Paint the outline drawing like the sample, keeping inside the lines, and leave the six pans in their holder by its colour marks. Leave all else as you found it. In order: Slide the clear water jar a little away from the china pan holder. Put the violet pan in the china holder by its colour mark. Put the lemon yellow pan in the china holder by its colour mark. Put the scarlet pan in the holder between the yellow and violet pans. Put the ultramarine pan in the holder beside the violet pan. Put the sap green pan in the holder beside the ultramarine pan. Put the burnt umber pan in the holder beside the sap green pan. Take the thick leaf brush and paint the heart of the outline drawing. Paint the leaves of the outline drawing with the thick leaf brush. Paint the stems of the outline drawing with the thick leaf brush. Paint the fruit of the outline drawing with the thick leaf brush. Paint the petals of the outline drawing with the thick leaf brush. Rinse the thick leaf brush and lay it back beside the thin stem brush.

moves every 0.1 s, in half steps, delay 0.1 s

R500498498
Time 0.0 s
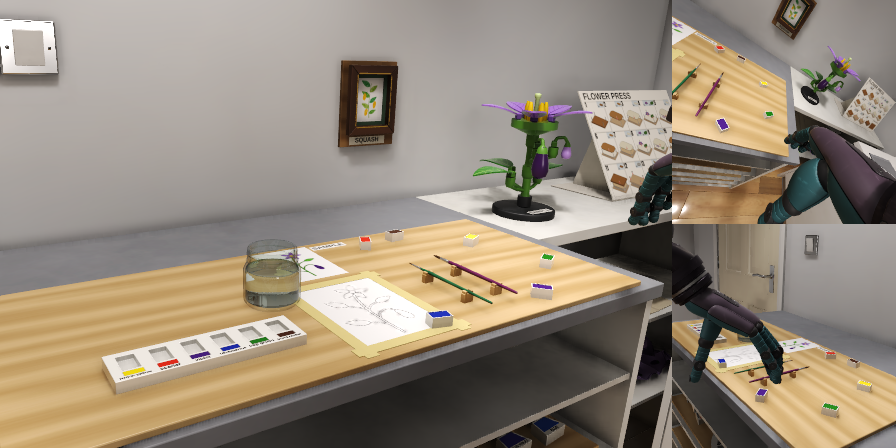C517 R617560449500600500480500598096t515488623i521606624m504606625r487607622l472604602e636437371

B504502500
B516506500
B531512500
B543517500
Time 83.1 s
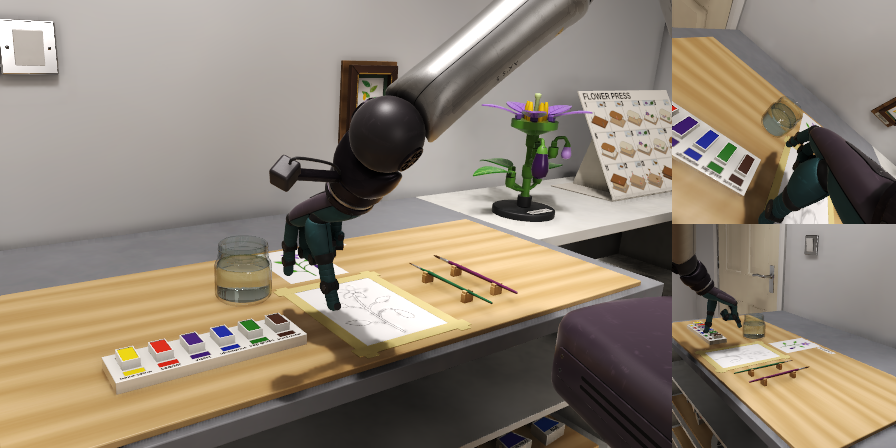C517 R496575426498600504448495585060t514495624i515597625m507544574r490540566l478540559e581468421

R557496536500536510500i500487488
R560498540502542510500t500502498i501487483
R562498541502542510500t501505493i502490487
R562498541502542510500t501509486i502490493
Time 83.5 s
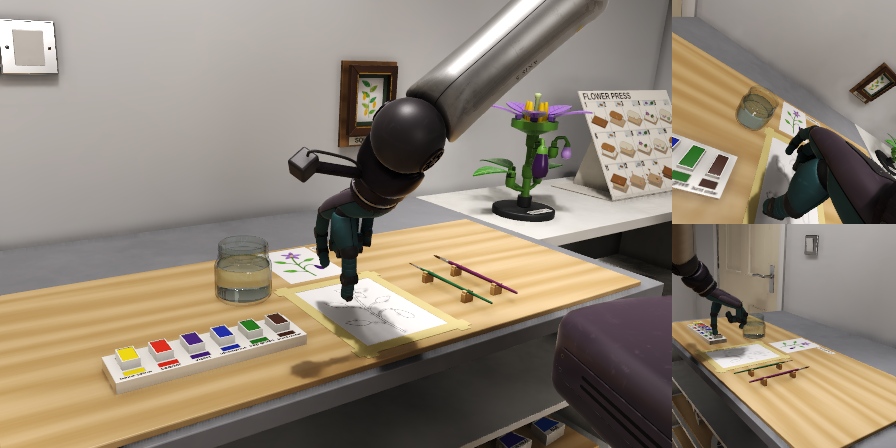C517 R506574433493600506470492595042t515504625i515579611m507544574r490540566l478540559e585466419

R562498541502542512500t501511483i501490498
R562500541502544512500t500511487i501489500
R562500543502544510500t500510493i500495500e524498503
R562498543502542510500t501511498i500496500e524500503
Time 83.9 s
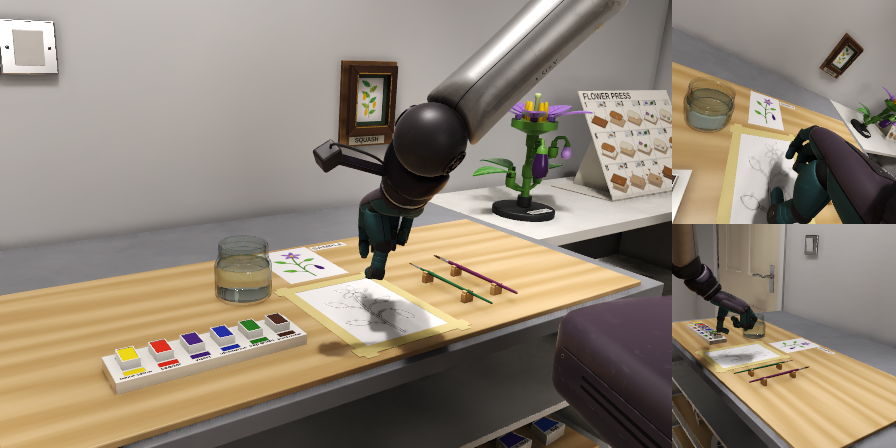C517 R516574441487599509497490599023t516517607i517567608m507544574r490540566l478540559e590465418

R562498541500542510500t501507500i500499500
R562498541502542510500t500499500i500497499m500500499r500500499l501500499
R562500541502542510500t500499500i500499500m499500500r499500500l501499500
R560500540502542510500t500502500r499500500
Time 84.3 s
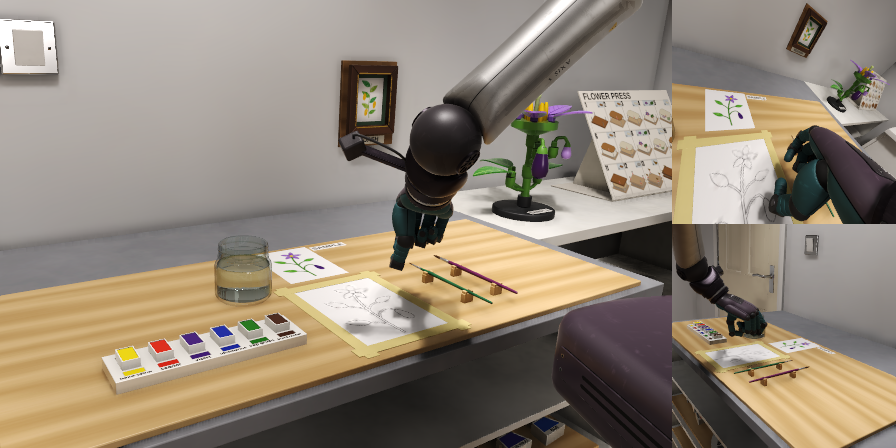C517 R527574449484598513523490597015t517524607i518564607m507544574r490540566l479540559e594464418

R562500541502544512500m500500501r500500501
R562498541502542512500t501505500
R562498541502542510500t500501499i500498500r501500500
R560498540500542510500t501503499i501496499m500500498r500500498l500501499
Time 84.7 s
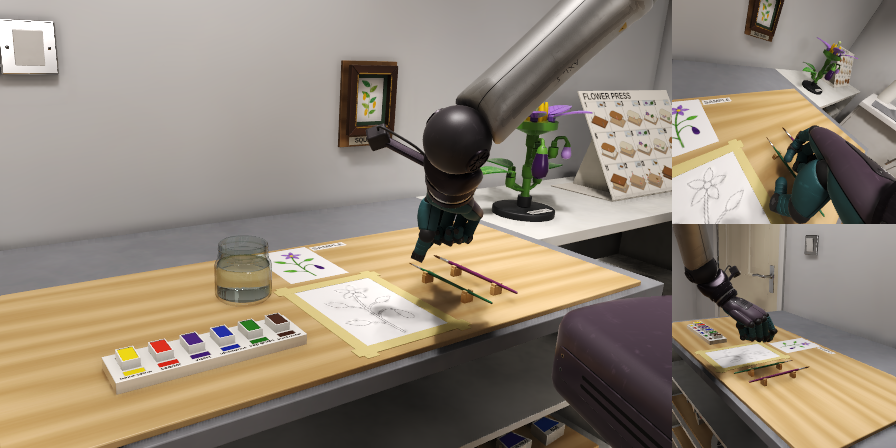C517 R538574457481596519549493587011t517528607i518564608m506543574r490540566l479539560e598464418

R560500540500544510500t500500499i500499500m499500500r500500499l500501500e524506507
R560500540502542510500t501501500i500502500e526508509
R560502540502542510500t500500501m500500501r500500501l500500501
R556512538502540510500
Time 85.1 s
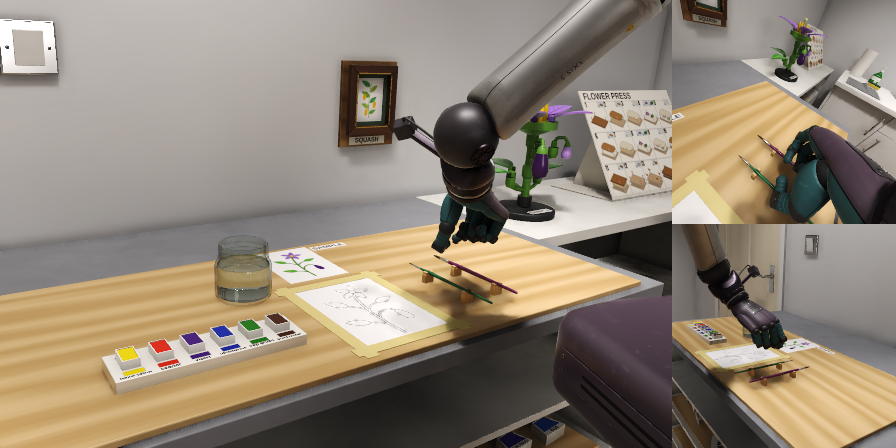C517 R547574463481595523568496573009t517529606i518563607m506543574r490540565l479540559e601464419

R551528532502536510500
R535546521502524506500
R520554511500512504500
R508540502500504500500
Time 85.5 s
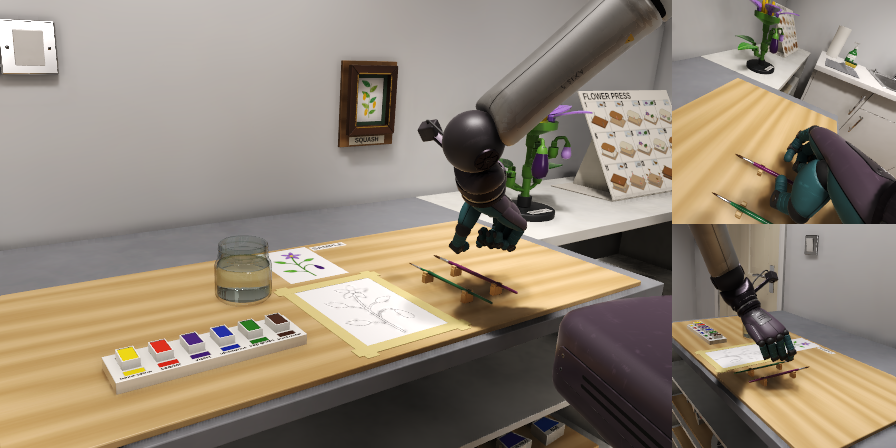C517 R557580470481594528583500556010t518529607i518565607m506543574r490540566l478539560e603469424

R504518500500502500500
hold
hold
R500516496
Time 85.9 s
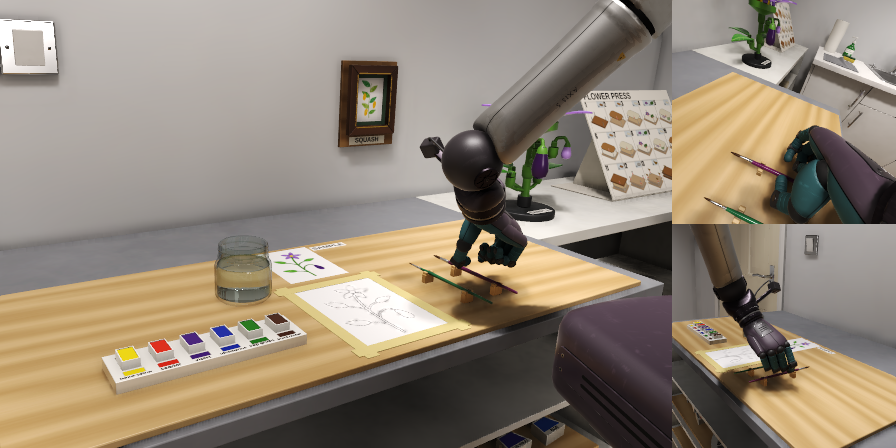C517 R557584471481594529584500555010t518529607i518565607m506543574r490540566l478539560e602471426

R500530496
R500528496
hold
R502502498
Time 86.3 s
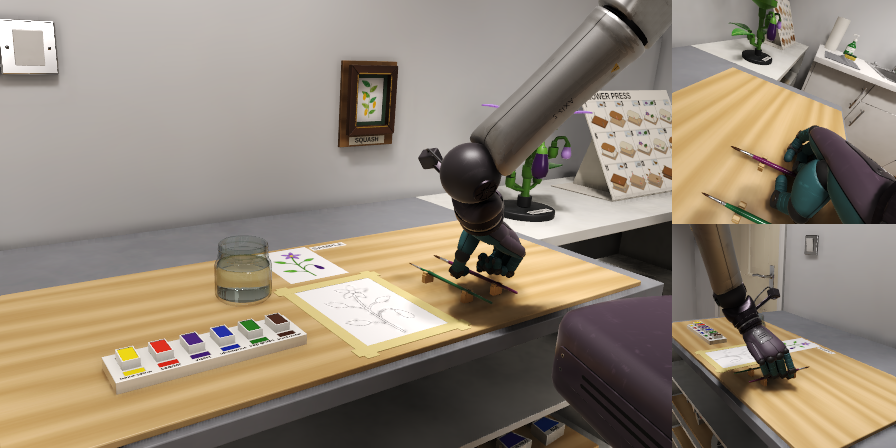C517 R557588470481594529584500555010t518529607i518565607m506543574r490540566l478539560e601474428

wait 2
Rt500505499i500495500
hold
Rt500505500
Ri501495500
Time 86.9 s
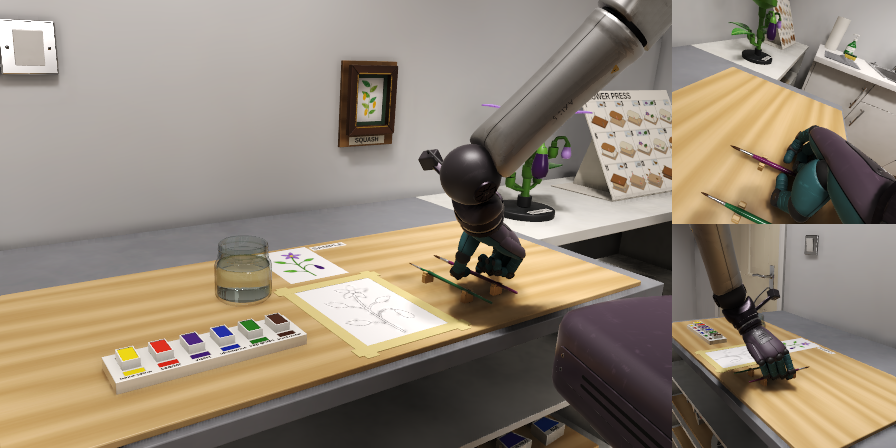C517 R557588470481594529584500555004t518533606i518561608m506543574r490540566l478539560e601474428

Ri501495500
Rt500501500
Rt500502500i500495500
Rt500503500i500495500
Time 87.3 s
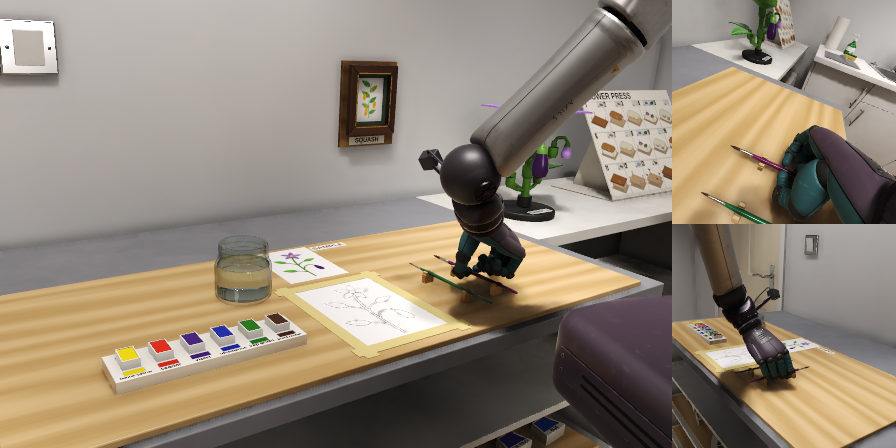C517 R557588470481594529584500555000t518535607i519556608m506543574r490540566l478539560e601474428

Rt500503500i500495500
Rt500499500i500499500
Rt500501498i500498498m500500499r500500499l500500499
Rt501503497i501497497m500500497r500500497l501500497
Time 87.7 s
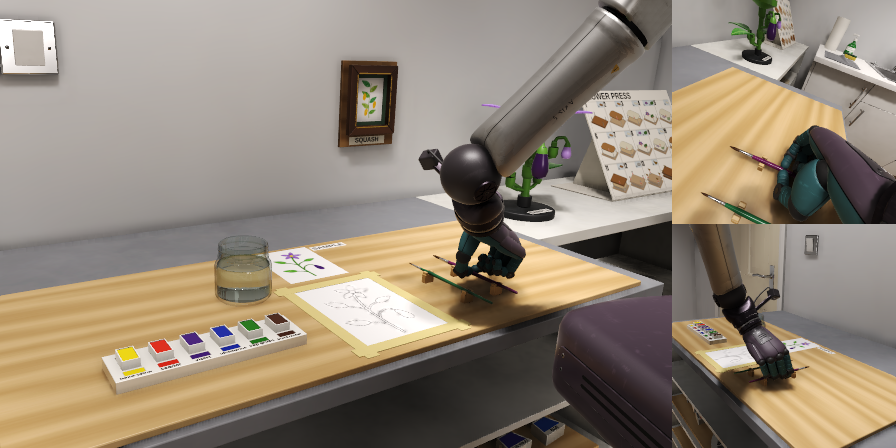C517 R557588470481594529584500555000t518536607i519553608m506543574r490540566l478539560e601474428

hold
Rt500504499i500496499m500500497r500500497
Rm500500497r500500497l500500498
Ri501496499m500500497l500500498
